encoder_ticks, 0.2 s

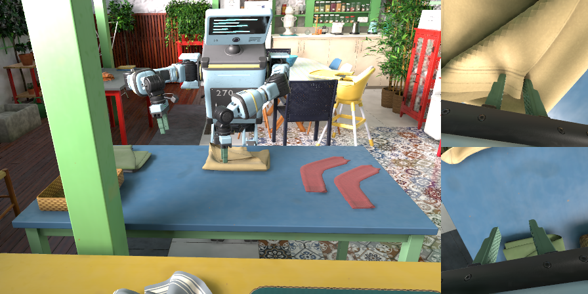R joints 114 53 -80 92 94 -91 -46, 547 -305 166, 2 14 -99, 100 -9 1, 49. L joints 116 -3 -111 62 -80 72 -13, 555 -39 26, 0 0 -100, 97 24 0, 30. Torso joints 407. Base. Camera 1955 24 663, -92 -5 -38, -5 100 -2
3342,2655,1133,3097,3119,1009,1525,49,3369,2017,790,2748,1133,2866,1894,30,407,0,0,2048

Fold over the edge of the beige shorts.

3342,2655,1133,3097,3119,1009,1525,49,3370,2018,789,2758,1131,2865,1902,20,407,0,0,2048
